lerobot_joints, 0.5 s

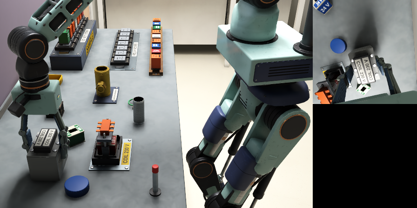R joints -10 65 18 62 -20 56 -49, 636 207 849, -1 0 -100, 98 -21 -1, 69. Torso joints 399. Base. Camera 527 1031 1451, -17 -84 -51, -98 20 0
{"j1.pos": -9.9, "j2.pos": 64.6, "j3.pos": 17.9, "j4.pos": 62.1, "j5.pos": -19.5, "j6.pos": 56.4, "j7.pos": -48.9, "grip.pos": 50, "t1.pos": 398.8, "forward.pos": 0.0, "left.pos": 0.0, "turn_left.pos": 0.0}

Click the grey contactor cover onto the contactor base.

{"j1.pos": -9.2, "j2.pos": 59.3, "j3.pos": 18.7, "j4.pos": 63.9, "j5.pos": -18.6, "j6.pos": 59.8, "j7.pos": -49.2, "grip.pos": 40, "t1.pos": 398.9, "forward.pos": 0.0, "left.pos": 0.0, "turn_left.pos": 0.0}
